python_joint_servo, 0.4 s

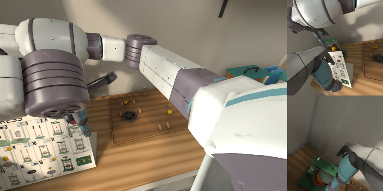R joints 109 32 -75 94 47 -102 86, 843 -133 297, -1 -1 -100, 82 -57 -1, 82, tips 21 -11 152, 22 128 153, 9 54 93. L joints 133 15 -98 130 67 -92 116, 500 -133 296, 0 0 -100, -100 1 0, 46, tips 21 -12 153, 21 -103 155, 8 -54 93. Torso joints 453. Base. Head -52 42. Camera 181 -66 638, 46 -59 -66, -79 -62 0
right.servo_j([1.900, 0.567, -1.307, 1.633, 0.824, -1.788, 1.500])
right.gripper.move(0.082)
right.move_thumb(0.021, -0.011, 0.152)
right.move_index(0.022, 0.128, 0.153)
right.move_middle(0.009, 0.054, 0.093)
left.servo_j([2.329, 0.260, -1.712, 2.276, 1.170, -1.610, 2.024])
left.gripper.move(0.046)
left.move_thumb(0.021, -0.012, 0.153)
left.move_index(0.021, -0.103, 0.155)
left.move_middle(0.008, -0.054, 0.093)
torso.move(0.453)
base.move(0.000, 0.000, 0.000)
head.move(-0.907, 0.726)

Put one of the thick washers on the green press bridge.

right.servo_j([1.894, 0.593, -1.301, 1.660, 0.826, -1.789, 1.500])
right.gripper.move(0.078)
right.move_thumb(0.021, -0.005, 0.153)
right.move_index(0.022, 0.127, 0.154)
right.move_middle(0.009, 0.054, 0.092)
left.servo_j([2.329, 0.258, -1.711, 2.275, 1.171, -1.612, 2.025])
left.move_thumb(0.022, -0.012, 0.153)
left.move_middle(0.008, -0.054, 0.092)
